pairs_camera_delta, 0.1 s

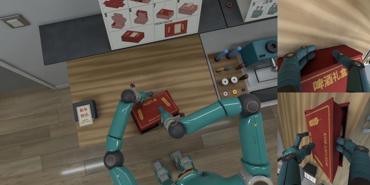R 123 115 1026, -15 -17 97, 40 89 22, 55, tips 0 -32 145, 12 40 146, -12 41 147. L 44 31 1150, 41 5 91, 83 -44 -34, 45, tips 0 32 146, 12 -30 147, -12 -31 147. Base. Camera 1193, 0 -18 -98

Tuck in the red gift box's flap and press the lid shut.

R: position x=-1 y=+0 z=+5 rotation rx=+0.4 ry=-0.3 rz=+0.3 grip=-15 thumb thumb_x=+0 thumb_y=-1 thumb_z=+0 index index_x=+0 index_y=-4 index_z=+0 middle middle_x=+0 middle_y=-5 middle_z=+0 | L: position x=+3 y=+2 z=+0 rotation rx=-0.4 ry=+0.3 rz=-0.4 grip=-2 thumb thumb_x=+0 thumb_y=+0 thumb_z=+0 index index_x=+0 index_y=+0 index_z=+0 middle middle_x=+0 middle_y=+5 middle_z=-1
